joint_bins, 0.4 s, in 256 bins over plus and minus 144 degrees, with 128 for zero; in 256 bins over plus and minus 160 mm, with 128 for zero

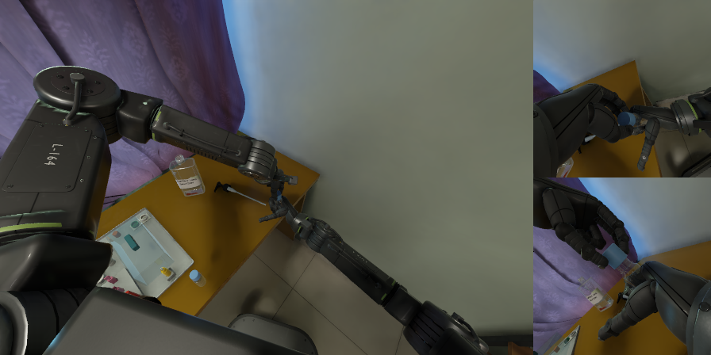R joints 27 21 -63 85 -16 13 131, 456 117 870, -19 98 -8, 98 20 10, 29, tips 13 -12 103, 17 31 56, 5 30 55, -9 27 50, -20 33 46. L joints 105 35 -120 119 61 -57 95, 466 75 932, -19 -11 -97, -98 5 19, 18, tips 12 -25 104, 20 -55 105, 4 -55 105, -8 -35 47, -18 -34 43. Torso joints 730. Base. Head 14 49. Camera 129 20 1397, 64 16 -75, 25 -97 0

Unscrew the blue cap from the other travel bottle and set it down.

128 128 128 128 128 128 128 108 128 128 128 128 128 128 128 128 128 128 128 128 128 128 128 131 120 126 123 143 118 165 9 129 128 128 127 129 128 128 128 128 128 128 128 128 127 128 128 128 128 128 128 128
